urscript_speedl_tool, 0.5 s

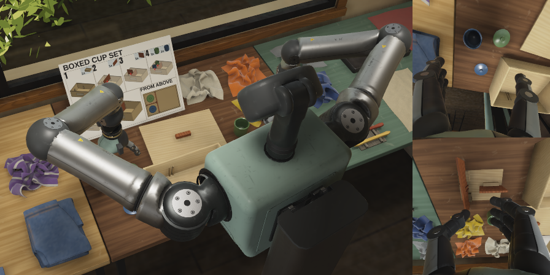R 316 1362 1170, -1 100 0, -89 -1 -45, 37, tips 0 -30 144, 23 25 146, 0 25 146, -23 25 146. L -213 1373 983, 0 100 0, 84 0 55, 126, tips 0 76 145, 23 -74 147, 0 -74 147, -23 -74 147. Base. Camera 1554, 4 78 62, 100 -5 0

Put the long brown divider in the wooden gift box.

speedl(in_tool([0.021, -0.078, 0.056, 0.01, 0.00, 0.03]), a=5) # right
rq_move(173) # right
set_thumb([0.000, 0.006, 0.000]) # right
set_index([0.000, 0.000, 0.000]) # right
set_middle([0.000, 0.000, 0.000]) # right
set_ring([0.000, 0.000, 0.000]) # right
speedl(in_tool([0.000, 0.000, 0.000, 0.00, 0.00, 0.00]), a=5) # left
rq_move(0) # left
set_thumb([0.000, 0.000, 0.000]) # left
set_index([0.000, 0.000, 0.000]) # left
set_middle([0.000, 0.000, 0.000]) # left
set_ring([0.000, 0.000, 0.000]) # left
set_base([0.000, 0.000, 0.000])
